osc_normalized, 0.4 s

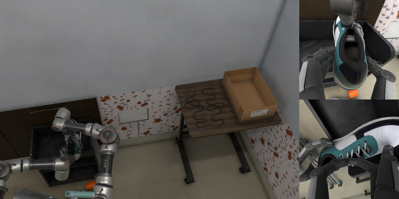R 662 -205 530, -2 0 -100, 84 -54 -2, 0, tips 0 -11 128, 23 90 139, 0 5 131, -23 92 138. L 603 -184 470, 84 -34 -43, -38 -93 -1, 74, tips 0 48 145, 23 -41 147, 0 -43 146, -23 -48 147. Base. Camera -541 -318 2212, 60 -22 -77, -36 -93 -2

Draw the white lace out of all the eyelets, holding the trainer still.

[-0.003, -0.012, 0.017, 0.000, 0.000, 0.000, 1.00, 0.000, 0.000, 0.000, 0.000, -0.017, 0.012, 0.000, 0.000, 0.000, 0.000, -0.008, 0.005, 0.000, 0.000, 0.000, 0.000, 0.000, 0.000, 0.06, 0.000, 0.000, 0.000, 0.000, 0.000, 0.000, 0.000, 0.000, 0.000, 0.000, 0.000, 0.000, 0.000, 0.000, 0.000]
